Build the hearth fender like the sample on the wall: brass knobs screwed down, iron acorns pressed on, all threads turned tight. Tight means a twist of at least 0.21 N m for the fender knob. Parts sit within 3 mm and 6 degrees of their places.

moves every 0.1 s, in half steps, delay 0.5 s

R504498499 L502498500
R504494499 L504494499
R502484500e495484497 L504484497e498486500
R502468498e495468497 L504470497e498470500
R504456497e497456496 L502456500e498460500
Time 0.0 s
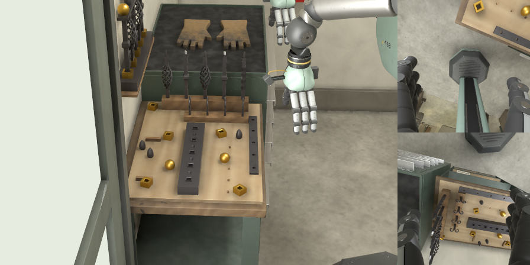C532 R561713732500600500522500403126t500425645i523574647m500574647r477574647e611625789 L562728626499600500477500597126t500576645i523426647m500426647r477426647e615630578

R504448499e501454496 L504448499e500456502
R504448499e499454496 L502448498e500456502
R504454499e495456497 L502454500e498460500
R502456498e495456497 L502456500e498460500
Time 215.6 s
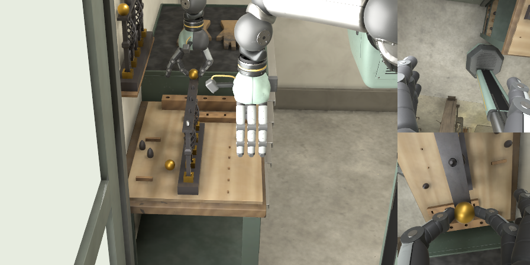C532 R495738709500600500406500535022t500480644i523578645m500520646r477586642e550640750 L527696552500600500503500600126t500576645i523426647m500426647r477426647e583611506

R503496501500496500500t500501500m500499500
R503496501500494500500t500499500m500500501
R503496501500494500500m500500499
R502498499500470500500t500500499m500500499
R502498499500426500500t500500499m500500499e497484493
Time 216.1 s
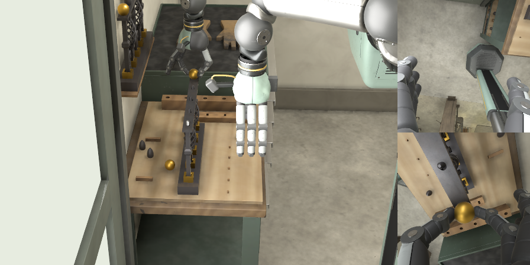C532 R495738709500600500408500539022t500480644i523578645m500520646r477586642e550640750 L527696552500600500503500600126t500576645i523426647m500426647r477426647e583611506

R503498501500394500500t500496500i500502499m500504500r500501499
R503498501500384500500t500494500i500512494m500504500r500508494
R504500500500384500500t500493500i500517491r500512491e495484489
R504498500501382502500t500496500i500516490m500501500r500511492
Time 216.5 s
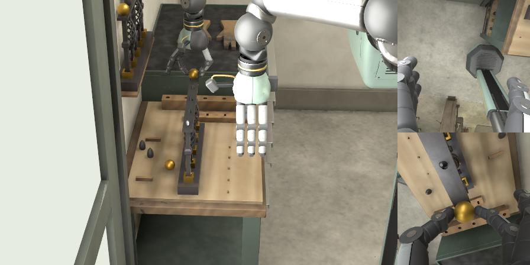C532 R495738709500600500406500533027t500478644i523578645m500523646r477586642e550640750 L527696552500600500503500600126t500576645i523426647m500426647r477426647e583611506

R503498501501382502500t500499501i500511492r500509493e496476486
R503498501500382500500i500507494r500506495e496488491
R504498500500382500500i500508493
R504500500500382500500e497502497
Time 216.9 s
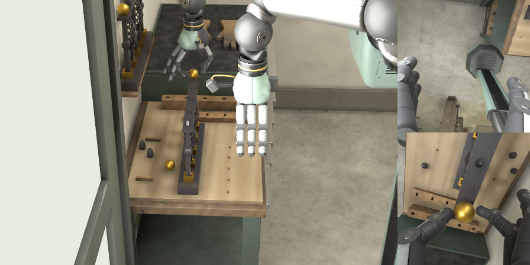C532 R495738708500600500409500458035t500474644i523585642m500526646r477590639e550637748 L527696552500600500503500600126t500576645i523426647m500426647r477426647e583611506

R503498501501384502500i500504496r500501499e497506497
R503500503501382502500i500504497r500501499
R503498501500382500500e497504497
R503498501502384499500
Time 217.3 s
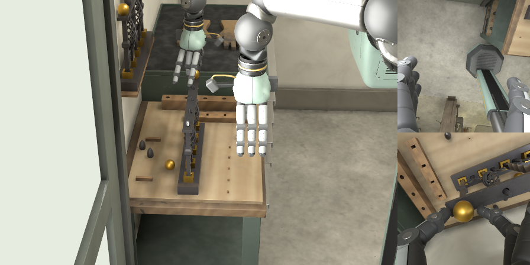C532 R495738708500600500486500401038t500472645i523598633m500527646r477601630e550632747 L527696552500600500503500600126t500576645i523426647m500426647r477426647e583611506

R503500501500380500500i500501499e497504499
R502498499501384502500
R503500503501384502500e497502497
R503498501500382500500e497504497
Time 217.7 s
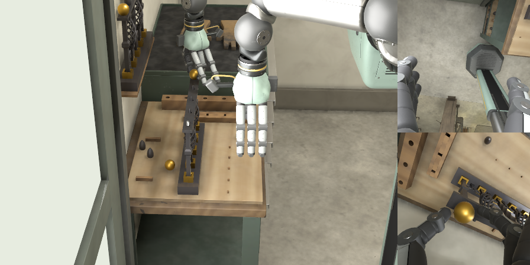C532 R495738708500600500558500418038t500472645i523601631m500527646r477602629e550633747 L527696552500600500503500600126t500576645i523426647m500426647r477426647e583611506

R503498503500382500500
R501498502500382500500e497504497
R503498501500382500500
R503500501500382500500e497506499
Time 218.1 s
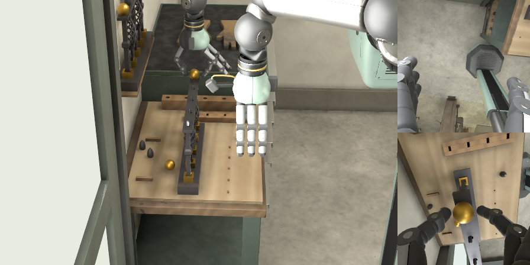C532 R495738708500600500600500503038t500472645i523603629m500527646r477602629e550632747 L527696552500600500503500600126t500576645i523426647m500426647r477426647e583611506

R500496500501382502500
R503500501501382502500e496500495
R502498499500382500500e497502497
R503500501500384500500
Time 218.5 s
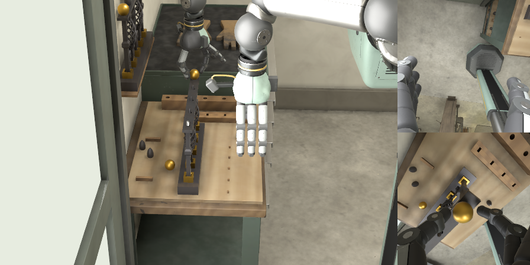C532 R495738709501600500561500579038t500472645i523603629m500527646r477603629e550633747 L527696552500600500503500600126t500576645i523426647m500426647r477426647e583611506

R503498501500408500500
R503498501500454500500
hold
hold
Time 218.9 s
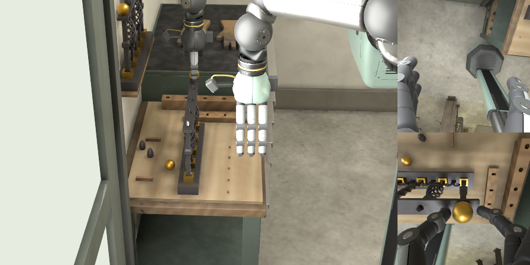C532 R495738709500600500477500597038t500472645i523603629m500527646r477603629e550633747 L527696552500600500503500600126t500576645i523426647m500426647r477426647e583611506

R503498501500502500500t500502500
R503498501500504500500t500506500m500496501
R502498499500506500500
R502498499500508500500t500506500m500495500
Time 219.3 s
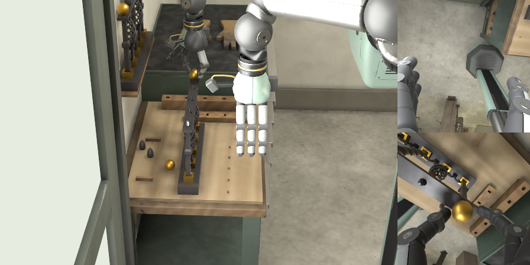C532 R495738709500600500440500580038t500472645i523603629m500527646r477603629e550631746 L527696552500600500503500600126t500576645i523426647m500426647r477426647e583611506

R503500501500506500500t500506500m500494500
R503500501500512500500t500501500m500494500
R503500501500550500500t500511496i500497502m500483494r500498502
R503500501500592500500t500522490i500494505m500467483r500495505
R503500501501610502500t500531483i500494505m500457473r500494505
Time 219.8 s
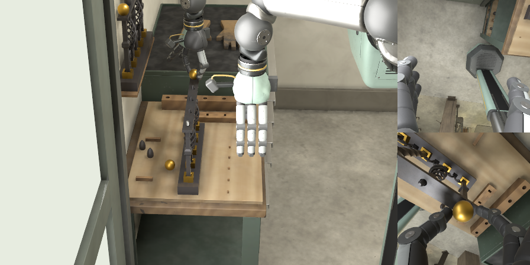C532 R495738709500600500442500582030t500476645i523603629m500524647r477603629e550632746 L527696552500600500503500600126t500576645i523426647m500426647r477426647e583611506

R503498501501614502500t500530484i500494505m500458474r500494505e501514506
R503496501498612501500t500531485i500494505m500457474r500494505
R503496501500616500500t500530485i500493505r500494505
R503496501500616500500i500493504r500493505
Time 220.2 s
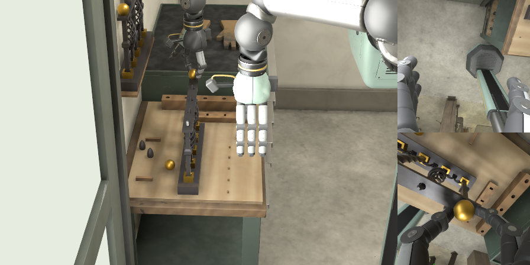C532 R495738708501600500457500591025t500478645i523602630m500521647r477602629e550633747 L527696552500600500503500600126t500576645i523426647m500426647r477426647e583611506

R502498499500614500500i500493504r500495503e498510501
R502498499500614500500i500493504e495496493
R504496498500614500500i500493504r500497502
R504496498500612500500i500493504r500495503e495498493
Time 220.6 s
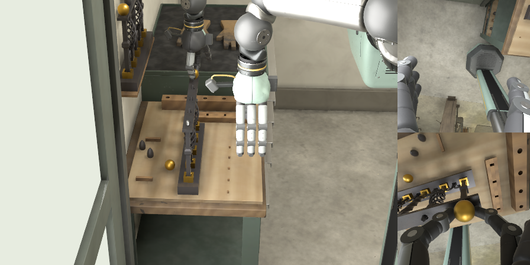C532 R495738709500600500538500592022t500480644i523595636m500520646r477596635e550637749 L526696552500600500503500600126t500576645i523426647m500426647r477426647e583611506

R503496501499614498500e494496492
R503496501500616500500
R503496501500612500500e496502495
R504496500498614501500i500499500r500498501e498494496
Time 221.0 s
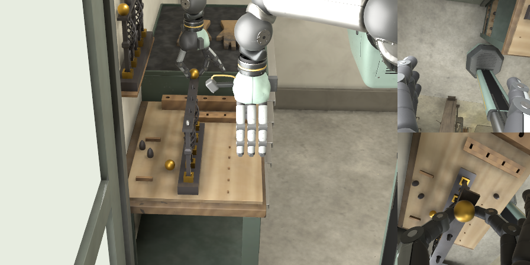C532 R495738709500600500595500531022t500480644i523586641m500520646r477589640e550639749 L527696552500600500503500600126t500576645i523426647m500426647r477426647e583611506

R504496498498610501500
R502496499500596500500e495498493
R502496499499580498500
R502496499498560501500e496502495
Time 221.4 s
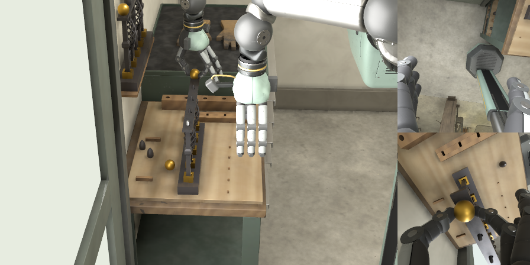C532 R495738709500600501586500449022t500480644i523580645m500520646r477584643e550640749 L527696552500600500503500600126t500576645i523426647m500426647r477426647e583611506

R502496499498546501500
R504496498500526500500
hold
R503496497
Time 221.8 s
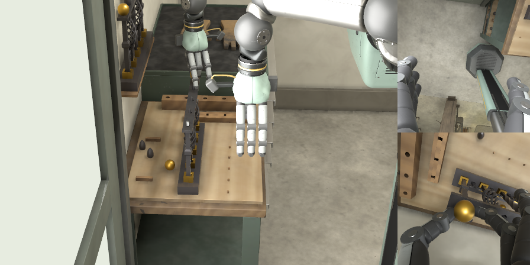C532 R495738709500600501525501403022t500480644i523579645m500520646r477583643e550639749 L527696552500600500503500600126t500576645i523426647m500426647r477426647e583611506

hold
R503496497498504501500
R503496497498518501500
R501496497500532500500
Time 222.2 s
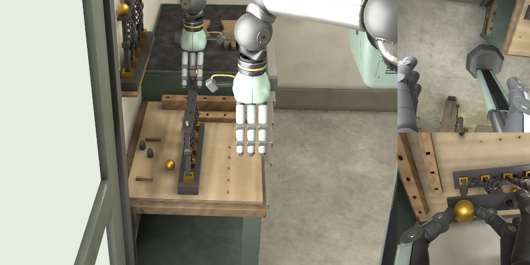C532 R495738709500600501490501400022t500480644i523579645m500520646r477583643e550640749 L527696552500600500503500600126t500576645i523426647m500426647r477426647e583611506

R501496497500538500500e497486493
R503496497498542501500
R503496497498542501500
R501496497500540500500
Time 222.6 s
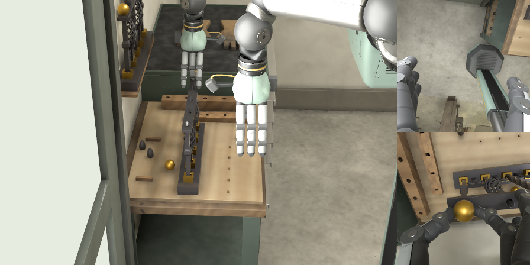C532 R495738709500600500484500401022t500480644i523579645m500520646r477583643e550640750 L527696552500600500503500600126t500576645i523426647m500426647r477426647e583611506

R500496496500524500500
R502496495
R502496495498504501500
hold
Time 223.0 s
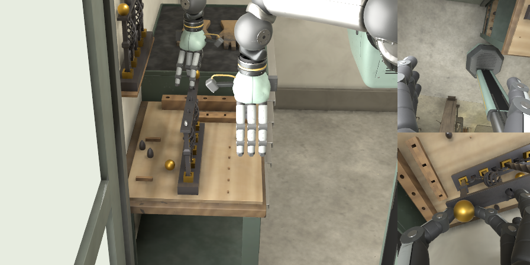C532 R495738709500600500460500408022t500480644i523579645m500520646r477583643e550639749 L527696552500600500503500600126t500576645i523426647m500426647r477426647e583611506

R502496495500504500500
R503496497500516500500e495498493
R501496497498530501500
R501496497499534503500
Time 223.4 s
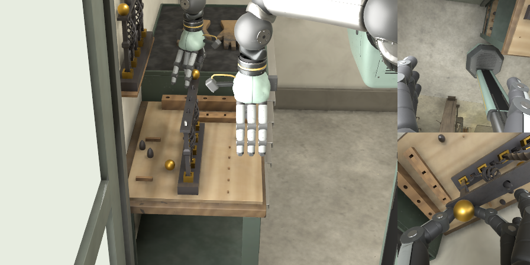C532 R495738709500600501448501415022t500480644i523579645m500520646r477583643e550640749 L527696552500600500503500600126t500576645i523426647m500426647r477426647e583611506

R501496497501532502500
R503496497500520500500
hold
R501496497498504501500
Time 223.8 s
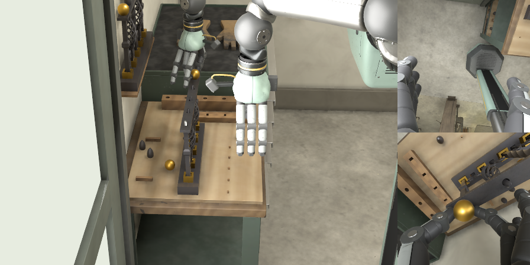C532 R495738709501600501442501419022t500480644i523579645m500520646r477583643e550639749 L527696552500600500503500600126t500576645i523426647m500426647r477426647e583611506

hold
Rt500523490i500499500m500465482r500499500
Rt500508498m500487496
R503494497t500499500i500501500m500500501r500501500
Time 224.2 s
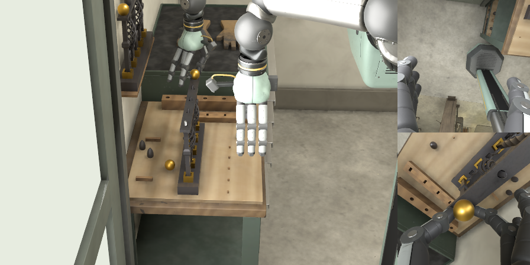C532 R495738709500600501429501429022t500480644i523579645m500520646r477583643e550640749 L527696552500600500503500600126t500576645i523426647m500426647r477426647e583611506

Ri500501500m500501500r500501500
Rt500500499
Rm500500499
R502496499t500499499m500502499
R502486499t500494500i500508496m500507500r500506496e497486493
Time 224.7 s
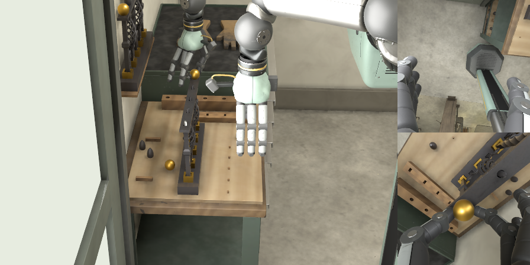C532 R495738709500600500429500430024t500479645i523578645m500521647r477581644e550640750 L527696552500600500503500600126t500576645i523426647m500426647r477426647e583611506

R503476501t500489500i500514492m500510500r500511493e499474492
R502472505500492500500t500487500i500516491m500511500r500512492e501470493
R500474511498482501500t500491500i500513491r500512491e506476499
R493480518496462502500i500510492m500504500r500510492
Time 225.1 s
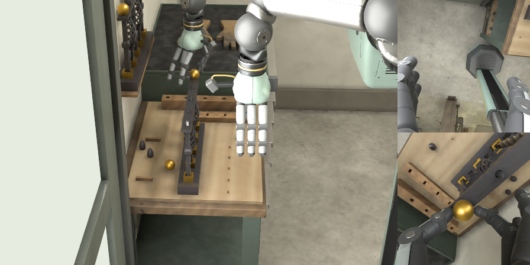C532 R495738709500600500428500430029t500476644i523579645m500523647r477583644e550640750 L527696552500600500503500600126t500576645i523426647m500426647r477426647e583611506

R490488526496446502500i500507494
R488492532495436504500
R488494532493434505500r500502498
R488496532494430507500
